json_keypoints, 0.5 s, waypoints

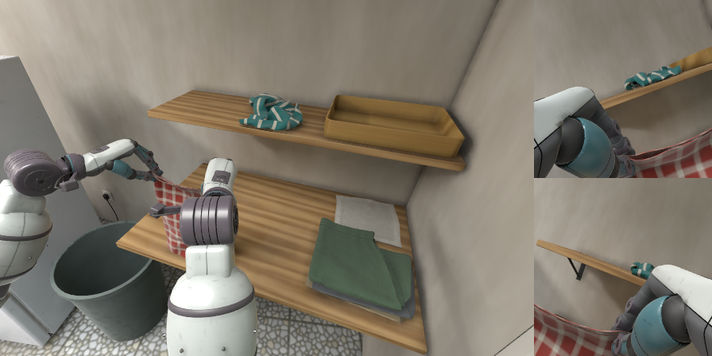R 707 -106 1099, 51 33 -79, 82 9 56, 0, tips 21 47 154, 31 65 156, 6 64 156. L 707 103 1099, 51 -36 -78, -81 8 -58, 0, tips 23 -47 155, 31 -64 155, 6 -61 154. Base. Camera 246 -393 1504, 78 26 -57, 33 -94 2
{"right": {"points": [645.6, -146.0, 1193.8, 698.5, -106.7, 1093.0, 714.9, -104.9, 1104.3], "thumb": [21.3, 47.3, 154.5], "index": [31.2, 65.0, 155.7], "middle": [5.8, 63.6, 155.6]}, "left": {"points": [645.4, 145.8, 1192.4, 699.0, 103.7, 1093.1, 715.3, 102.0, 1104.6], "thumb": [22.5, -47.0, 154.8], "index": [31.1, -64.4, 155.5], "middle": [5.9, -61.0, 153.9]}, "base": [0.0, 0.0, 0.000]}

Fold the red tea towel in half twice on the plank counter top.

{"right": {"points": [702.9, -145.8, 1169.8, 756.0, -106.6, 1069.1, 772.4, -104.9, 1080.4], "thumb": [23.3, 70.6, 146.7], "index": [29.1, 48.5, 149.8], "middle": [6.4, 55.9, 151.7]}, "left": {"points": [703.2, 146.6, 1169.4, 757.1, 104.5, 1070.3, 773.4, 102.9, 1081.8], "thumb": [23.5, -71.7, 146.1], "index": [29.2, -48.9, 149.6], "middle": [6.4, -56.0, 151.3]}, "base": [-0.1, 0.0, 0.000]}
